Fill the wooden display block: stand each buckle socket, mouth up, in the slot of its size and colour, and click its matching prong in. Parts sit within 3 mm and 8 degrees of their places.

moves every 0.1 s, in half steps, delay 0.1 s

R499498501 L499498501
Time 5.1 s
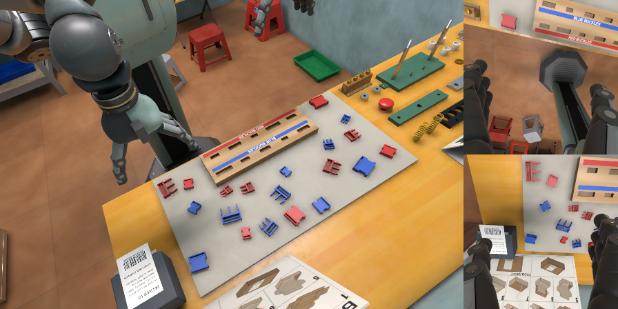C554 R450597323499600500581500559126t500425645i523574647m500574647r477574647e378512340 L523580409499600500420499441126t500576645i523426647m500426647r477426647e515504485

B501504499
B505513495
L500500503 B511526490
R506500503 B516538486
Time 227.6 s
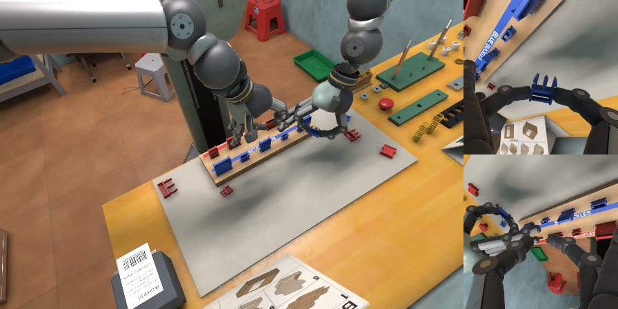C554 R509614353539589523409541494017t500481645i523597634m500517647r477599633e407535340 L537632358464591480588527461023t500523629i523416642m500482630r477417643e589546440

R508510465486460473500r500504496 L432478470448546532500i500504502m500508496e521550525
R513522477486466476500 L435488473449538531500t500496498r500503501e516554515
R515524491488476483500 L445500476457528527500i500504502e512554507
R513522503492484488500i500504497r500504496 L457510480467516522500
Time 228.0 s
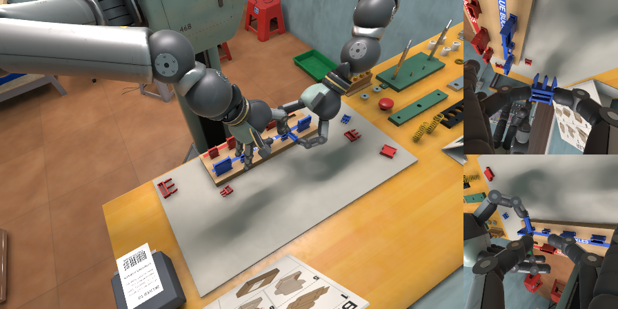C554 R512617346549583527424555466017t500481645i523597634m500517647r477599633e402540338 L523627351437569466564522426024t500523629i523419644m500482630r477420644e594556446

R508512506495492493500 L475510490481508513500t500495498r500502501
hold
Ri500504496r500504496
L497500503499498502500
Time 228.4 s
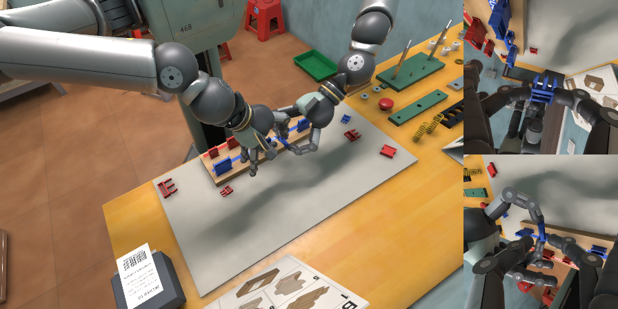C554 R513619346550582527428557461017t500481645i523599632m500517647r477598633e402542338 L519629349430560462558518421024t500523629i523422645m500482630r477422645e595563446

Ri500504497 L499500502
hold
R502500501500498500500r500504496
R507510503503492505500
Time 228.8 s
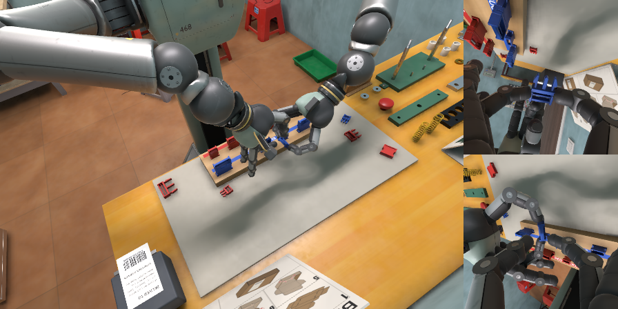C554 R513619346550582527428557461017t500481645i523602630m500517647r477598633e402542338 L519629349430559461558518421024t500523629i523422645m500482630r477422645e595563447

R514520509506488512500
R515522510504490508500
R511518509500496503500r500504496
R505512507
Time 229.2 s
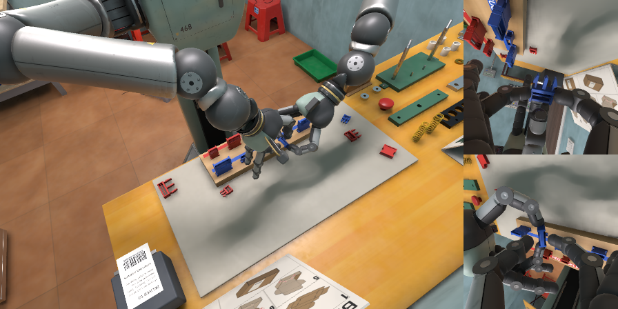C554 R516623348544584533428554457017t500481645i523603629m500517647r477598633e410542337 L519629349429559461559518421024t500523629i523422645m500482630r477422645e595563447

R502506504t500502500m500498500r500505496
R500504503t500505500m500494500
R500502503
Rt500505500m500494500
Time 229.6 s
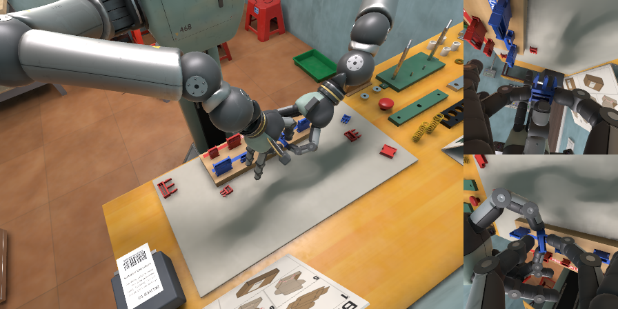C554 R517625348544584533428554457012t500484645i523603629m500514647r477600631e411543337 L519629349430559461559518421024t500523629i523422645m500482630r477422645e595563447

Rt500505500m500494500
Rt500505500m500494500
Rt500505500m500499499 Li500501500m500509495
Rt500505500
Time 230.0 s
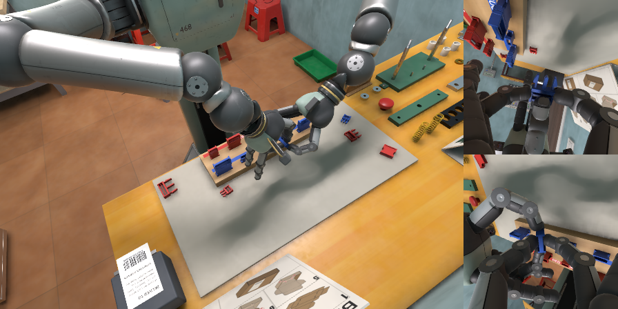C554 R517625348544584533428554457002t500489645i523603629m500509648r477602630e411544337 L519629349430559461559518421024t500523629i523422645m500482630r477422645e595563447

Rt500506497i500498501m500488494 Lt500496499m500507497
Rt500517491i500494505m500469483r500498502 L499496502t500499500i500499500m500503499
R497496500t500526483i500494505m500456469r500495504 Lt500501500m500499500
R496496502t500528481i500494505m500455465r500492506 L503492505
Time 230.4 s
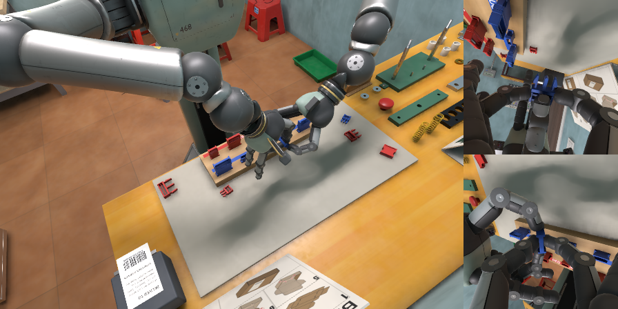C554 R517625348544584533428554457000t500491644i523600631m500507646r477601631e411544337 L519629349430559461559518421024t500524629i523422645m500482630r477422645e595563447

R493500499t500528481i500494505m500457466r500493506 L512488510t500501500m500499500
R483502496503504503500i500494505r500494505 L530480520t500501500m500499500
R474500497505512507500i500493504r500493504e487494503 L547474531501500498500t500503500i500494497m500496500r500494497
R465498502512532523500i500493504 L565478547504500495500t500506500i500487493m500492500r500486492
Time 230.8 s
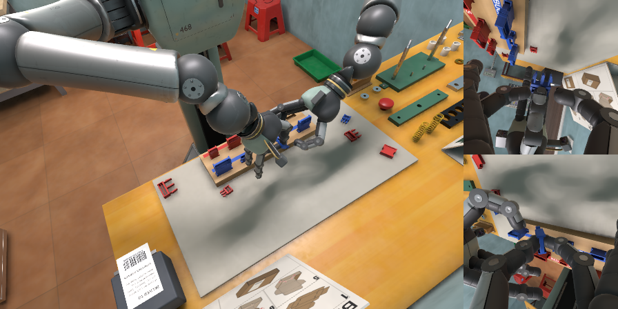C554 R514625347543584533426554460000t500493643i523593637m500506646r477593637e410544337 L524626352430560461559518421027t500525629i523421645m500480631r477422645e596562451

R458496510518552538500t500526483i500493504r500497502 L576490559509500489500t500501500i500483489m500498500r500486492
R455496515519568549500i500493504m500458467 L588504566516496480500i500484489m500498500r500487491e503464547
R453498516517574555500i500493504 L593516573524494468500t500498500i500488491r500488491
R451502519512580559500i500493504 L593526579531492458500t500498500i500492493r500490492
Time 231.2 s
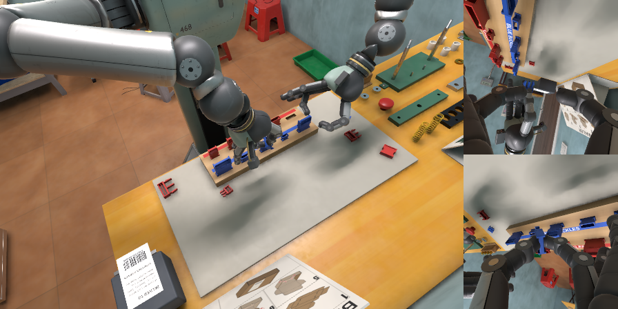C554 R505625349530591528405531501000t500493643i523585642m500506646r477586642e409541338 L541625365437570465562518424033t500527629i523404635m500476631r477407636e599557463

R451508522506584559500 L593536579535490451500r500494495
R455518523500584554500 L587544573534490448500i500498498r500496497
R461528522496584549500e556496507 L581552571536490447500e487462469
R470536517494578542500 L572558564533488450500e486468457
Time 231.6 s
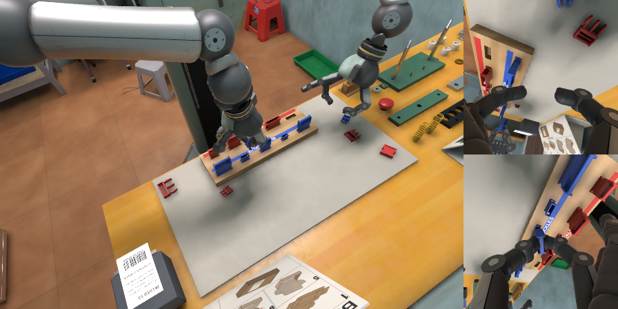C554 R495628353505598520420492560000t500493643i523579645m500506646r477587642e417538339 L561634381468593482573512433032t500526629i523398630m500476631r477398630e598549467

R481538510493566533500e553504507 L560560554528488453500i500499500
R489534507495538519500e539498509 L542562540521492465500
R493528505e520500504 L525556526515496476500
R496516502499502502500e508506499 L511534514507498485500
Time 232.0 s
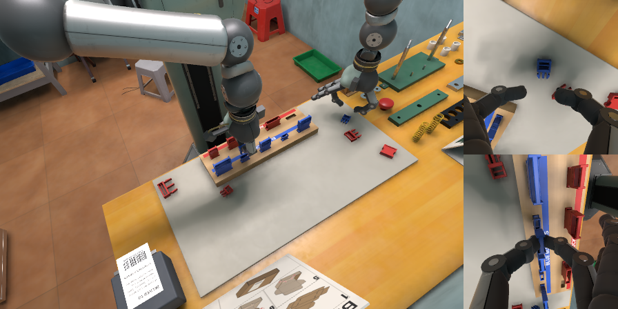C554 R492636355492598516452482586000t500493643i523579645m500506646r477587642e427537341 L574648392496600498580502440032t500526629i523397629m500476631r477398629e596546460

Li500499499
R496498502
L497498500
hold
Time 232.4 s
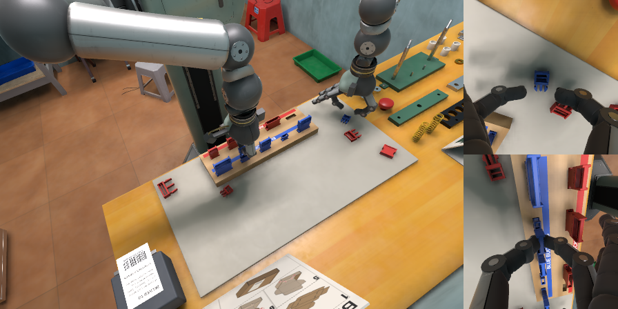C554 R491637355492598515452483586000t500493643i523579645m500506646r477587642e428538341 L575651393500600500580500440032t500526629i523399631m500476631r477398629e595546456

hold
R497502503 L500516500500498500500
R498506506 L501532498500496500500e504530488
R498508506 L498534499e506536489
R497510503 L500526500e505528494
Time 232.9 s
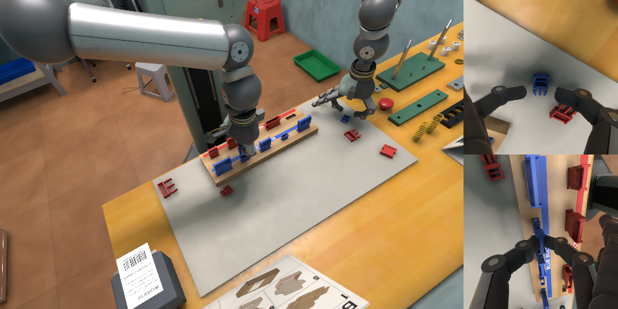C554 R491638356492598516452483586000t500493643i523579645m500506646r477587641e428538341 L575654393500600500581500441032t500526629i523399631m500476631r477398629e595549455

R499512502 L499518502
R497510500 L497512500
R497506500 L497506500
hold
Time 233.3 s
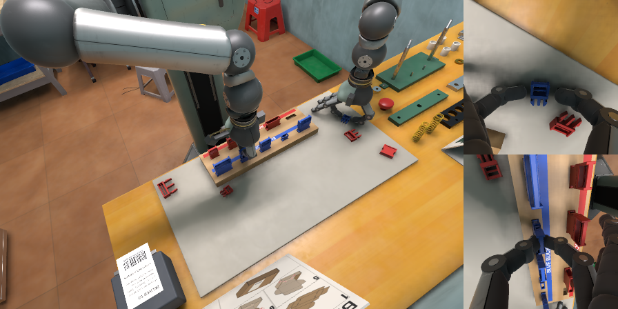C554 R491640356492598516452482586000t500493643i523579645m500506646r477587641e429540340 L575659393500600500581500441032t500526629i523399631m500476631r477398629e596553454

hold
hold
R499508502 L499498502m500501500
R497518500 L500500503499500502500t500496500m500504500
R496520502 Lt500495500m500505500
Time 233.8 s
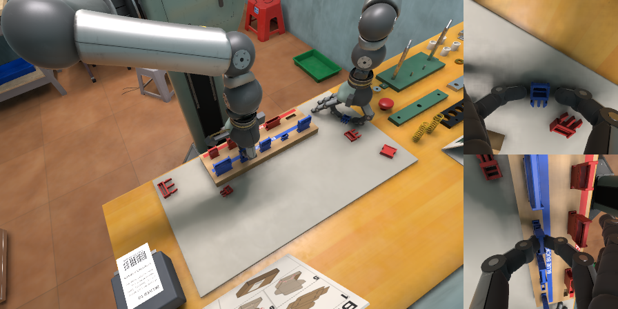C554 R492641356492598515452483586000t500493643i523579645m500506646r477587641e429541340 L575660393500600500581500441032t500526629i523399631m500476631r477398629e596554454

R499516502 L497498503m500505500
R499516502 Lt500497500m500505500
R497520500 Lt500498500m500505500
R497518500 L498498499t500498500
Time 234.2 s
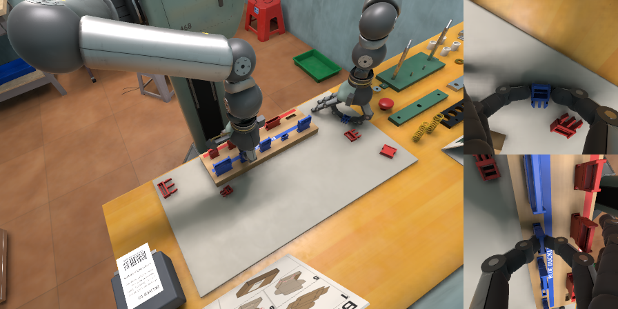C554 R491644356492598515452483586000t500493643i523579645m500506646r477587641e429542340 L575660393499600500581500441023t500521629i523399631m500481630r477398629e596554455

L500496497t500497500
R497510500 L500488497t500500499i500499499m500503499
R497500500 L498482499t500496497i500501501m500508495r500504504
R496494502 L497476500t500493495i500505504m500513492r500506505
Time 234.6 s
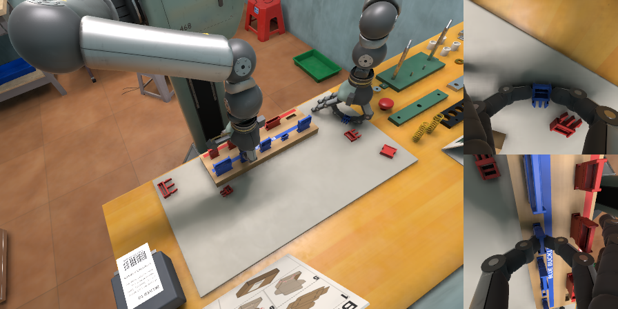C554 R492644356492598516452482586000t500493643i523579645m500506645r477587641e429542340 L575659393499600500581500441019t500520629i523399631m500483631r477398629e596553455

R496490502 L499472502i500507506m500513493r500506505
L497474503t500492496i500507506m500513494r500506505
L497480503t500492497i500506505r500506505
L499488502i500506504r500507505
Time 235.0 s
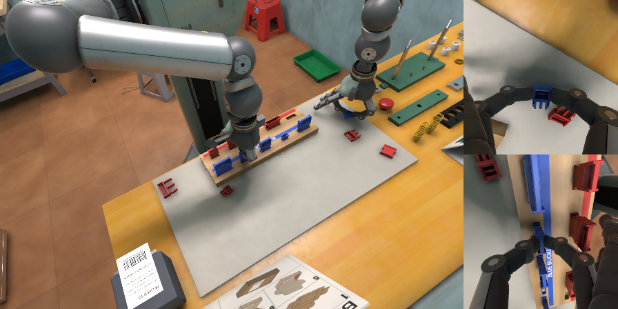C554 R491643356492598516452482586000t500493643i523579645m500506646r477587641e429542340 L575654393499600500581500441017t500519628i523405636m500485629r477404634e596551457

L497494500
L497498500
Lt500494497i500504502m500512494r500504503
L497496500t500494498i500505503m500511495r500505503
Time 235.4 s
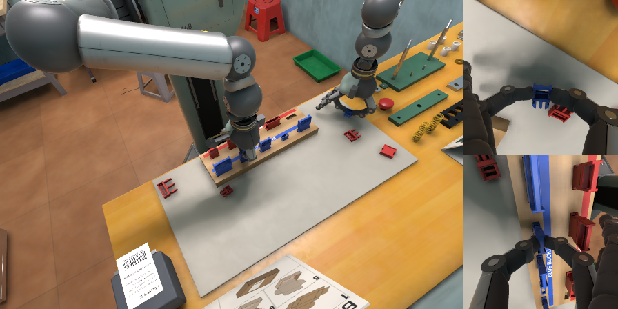C554 R491643356492598516452482586000t500493643i523579645m500506646r477587641e429542340 L575652393499600500581500441016t500519628i523411640m500485630r477411639e596551457

R497502500 L497480500i500505503r500504502
R497504500t500520488i500499500m500466477r500501499 L494464498501498498500i500505503m500510495r500501500
R499504502t500507496m500487494r500501500 L488452493500482500500t500495498r500501500
R499502502t500499500i500501500m500500501 L480446486500464500500i500502501r500504502e490474490
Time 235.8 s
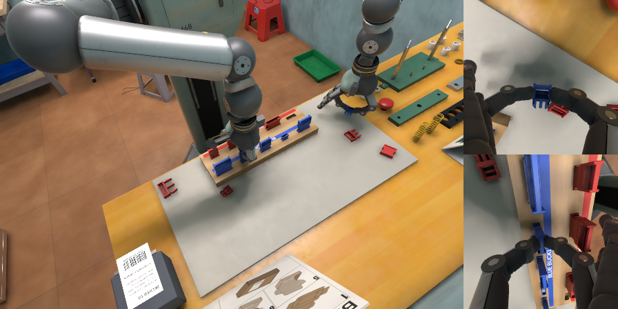C554 R491643356492598516452482586000t500493643i523579645m500506646r477587642e429542340 L575649393500600500581500442017t500519628i523416643m500485630r477415642e596549458

Ri500501500m500501500r500501499 L471444479499446504500m500509496e490476487
Rt500499500 L464446471497434510500r500505502e493486489
R497496500m500499499 L455450463495424519500i500501500e496494492
R497488500t500497500m500501499 L447456457494420523500
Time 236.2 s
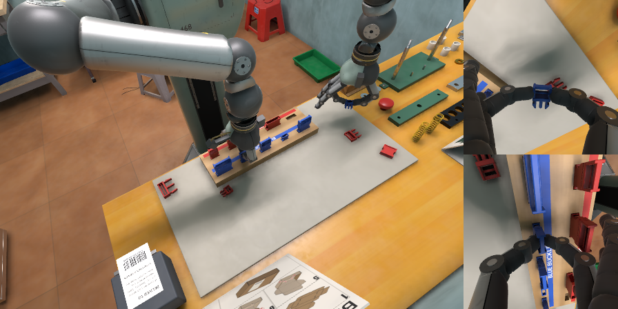C554 R491644356492598516452483586000t500491643i523579645m500509647r477586641e429542340 L569637388496600498597503476017t500520628i523418644m500485630r477419644e595545456

R499474502t500492500i500507496m500507499r500506497 L441464452497418529500i500501500r500502501
R499464502t500489501i500513492m500509499r500511493 L437470451501418534500i500502501
R500460497500498500500t500489501i500517489m500509500r500512491 L434474449501416540500i500503501
R503458493501490496500t500496501i500513491m500503501r500511492 L433480446506416543500t500496498m500508496e507528495
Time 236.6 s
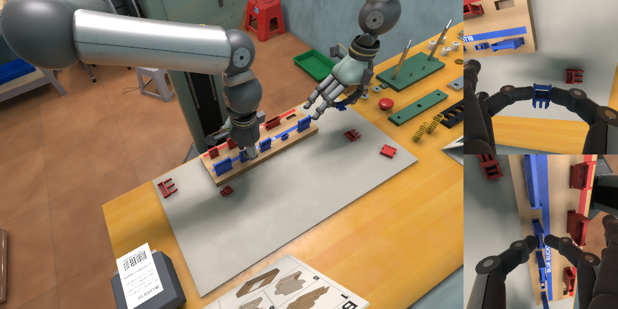C554 R492639356492598515452483586010t500485644i523584642m500514646r477591639e428540340 L557629377479597489591523535017t500520628i523420644m500485630r477422645e595547455

R510450488504464480500i500511492r500507494e471470507 L433486446511416547500
R514444483507438467500i500508494 L432490447514420550500
R520442478504422454500r500502498 L431494449518424554500
R529442474500416446500r500502499 L434498449523428555500
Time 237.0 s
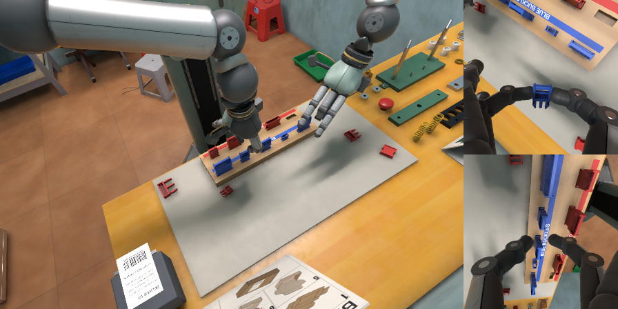C554 R494629353501598517430488570018t500481645i523600632m500517647r477601631e422533342 L543626365458588477542541581017t500520628i523423645m500485630r477422645e596554453

R536444472492412440500i500501499 L438502452525432554500
R543454473486414437500 L442506458525438554500
R548470479478418438500e458516494 L446508461530444552500e499554489
R551488485474424440500r500501499e472522493 L451510465529452550500
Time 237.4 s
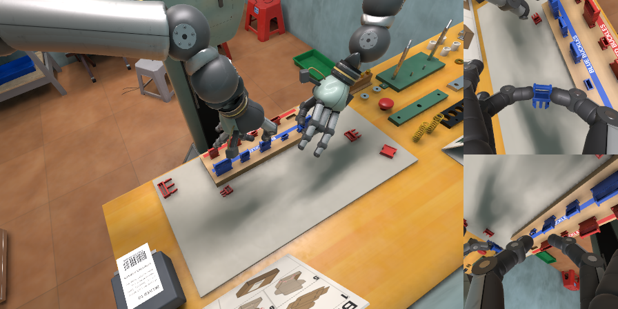C554 R503618348529593524405527514018t500481645i523602629m500517647r477602630e407534341 L529626354441573466482529594017t500520628i523423645m500485630r477422645e596566451

R542508496475438451500r500502498 L459512472521464540500
R530522504479454465500 L467516481513476531500
R515516507487476481500 L482508490505488517500t500495498m500509495
L493502499501496506500
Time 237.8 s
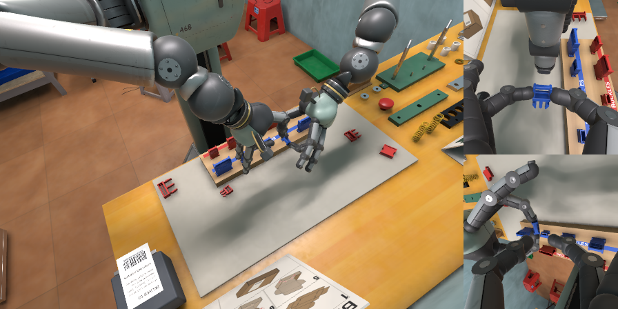C554 R513618346549583528425556464018t500481645i523603629m500517647r477601631e403538339 L520628348430560460452502587017t500520628i523423645m500485630r477422645e596576449

hold
hold
R510512503498498506500
R519524505495498509500
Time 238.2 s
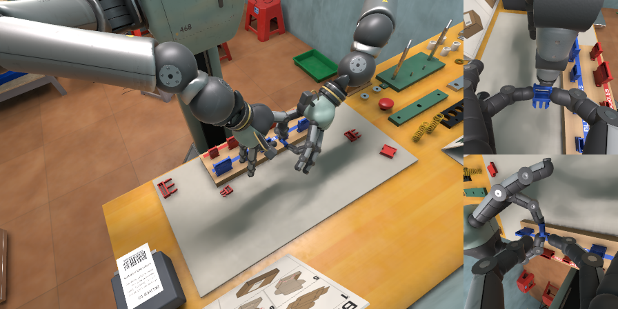C554 R513619346550582527428557461018t500481645i523603629m500517647r477601631e403539339 L519629347430558459450500587017t500520628i523423645m500485630r477422645e595577449

R519526508497500507500
R512518507497500503500
R503510505
R500508503t500501500m500498500r500502498
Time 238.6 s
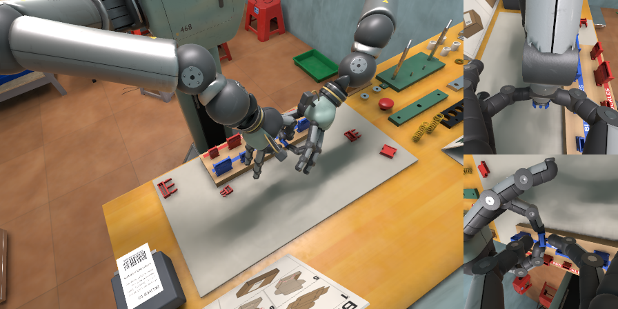C554 R517624347546585526426553459018t500481645i523603629m500517647r477601631e410539339 L520629347430558459450500587017t500520628i523423645m500485630r477422645e595578449

R500504503t500504500m500495500
R500502503m500495500
R500500503t500504501m500495500
Rt500504501m500495500
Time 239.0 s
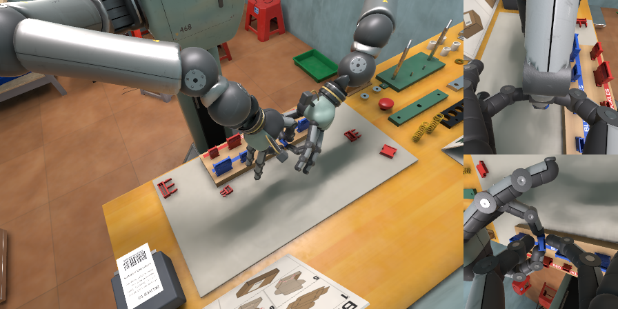C554 R517625348546585526426553458012t500484645i523603629m500513647r477600631e411540338 L520629347430558459450501587017t500520628i523423645m500485630r477422645e595577449

Rt500504500m500495500
Rt500505500m500495500
Rt500506500m500499500
Rt500505500 Lt500496499m500507497
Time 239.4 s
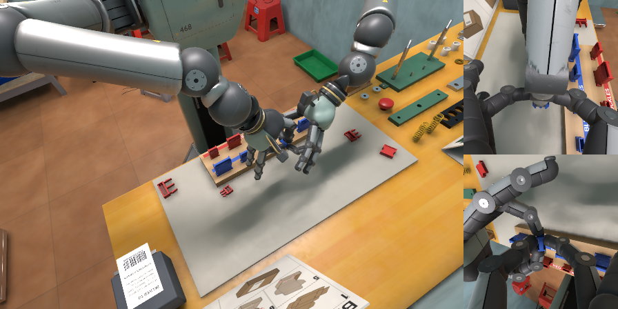C554 R517625348546585526426553458004t500488645i523603629m500509647r477600631e411540338 L520629347430558459450501587017t500520628i523423645m500485630r477422645e596577449

R499496502t500506497i500499501m500488495r500502498 L497496500t500499500m500503499
Rt500517490i500496504m500469482r500499501 L499494502t500501500m500499500
R497498500t500526482i500494505m500456467r500496503 L505492504
R494500501t500528481i500493505m500456464r500494505 L514488509t500501500
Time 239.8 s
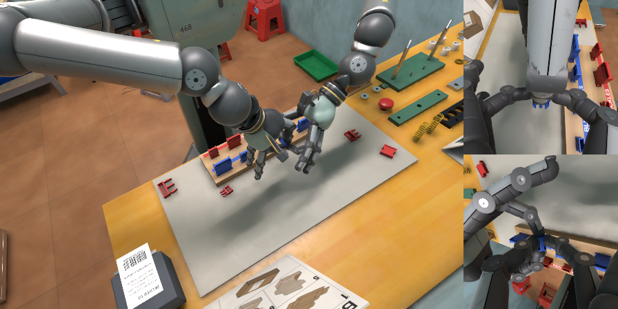C554 R517625348546585526426553458000t500491645i523602630m500508647r477600632e411540338 L520628347430558459450501587018t500520629i523423645m500484631r477422645e596577449

R488500506502504501500t500523486i500491507m500463473r500493506 L535482518t500501499m500500499
R483500515505512507500t500516491i500492506m500469481r500494505 L555476524501500498500t500503500i500494497m500496500r500494497
R492498529514532521500t500510495m500477488r500493505 L579480526504500495500t500506500i500485492m500492500r500486492
R504498542522552536500 L598490523510498490500t500501500i500483491m500497500r500484491e504466524
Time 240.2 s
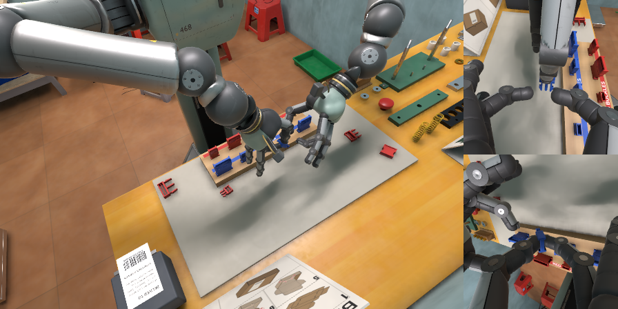C554 R515626349545586525423552462000t500492643i523590639m500507646r477593637e410540338 L527625350430559459450501587021t500522628i523422645m500483630r477422645e597575454

R512500551525568546500t500513494m500475486 L616504519521492481500t500503500i500484490m500496500r500484490e502452504
R515504554522576552500t500517492m500471482 L625516514531488471500t500505500i500488491m500495500r500487491
R516508557517580555500t500520489i500501499m500467478r500501499e608488526 L628528511539484462500t500509500i500494495m500491500
R518512554511582553500t500522487m500464474e614492534 L625534509542482454500t500507500r500495496
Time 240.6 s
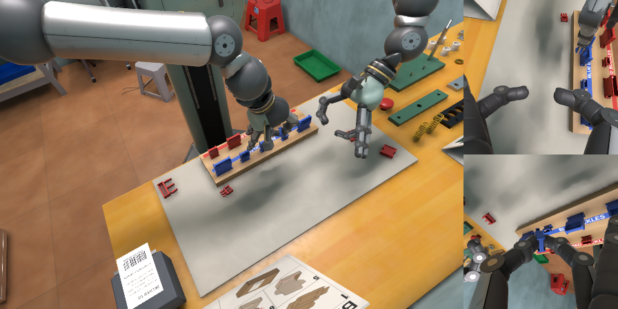C554 R517626359528593522404526511000t500491644i523588641m500507646r477587641e424537340 L551626355440572465445495583030t500525628i523403634m500477630r477403634e598567456

R517520552505584551500t500525485m500460470e615502539 L621542506542480449500i500496496
R513528547501580547500t500527482m500457465 L613548504539478449500
R511532537496574540500t500527483 L601554502535478451500t500501501i500496496r500499499e452464410
R509536528495566532500 L588560499532478454500t500500501i500497498e447474410
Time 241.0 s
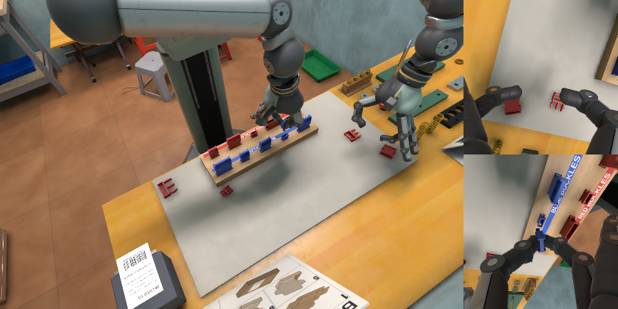C554 R521630369503598517426491566000t500492643i523585643m500506646r477584643e446537348 L578636357471594483431492572044t500532628i523401632m500470630r477398630e592557442

R503534513496538517500 L562558499522484464500
R498530506498512506500 L537556499513490474500i500496496
R497516503t500524485m500460469 L517536501507496485500i500498498
R497504503500500500500t500519490i500502498m500466477r500503498
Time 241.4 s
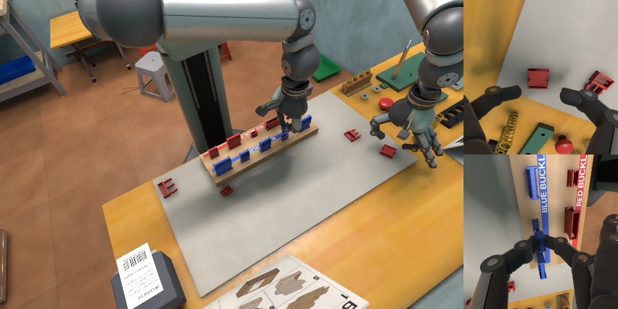C554 R522638372492599515452483586000t500492643i523585643m500506646r477584643e457543352 L594649357497600499422498562045t500532629i523399630m500470630r477398629e584556428

Rt500514493i500501499m500473484r500502499 L497498500500500497500
Rt500511495i500502498m500478487r500503498
Rt500511495i500505497
Rr500504498
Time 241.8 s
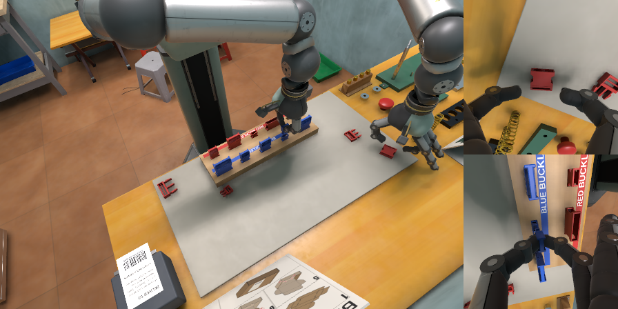C554 R522639373492599515452483586000t500491644i523582644m500507646r477584643e457543352 L594650357500600500421500562044t500532629i523397629m500470630r477398629e584556427

hold
R497498500
hold
hold
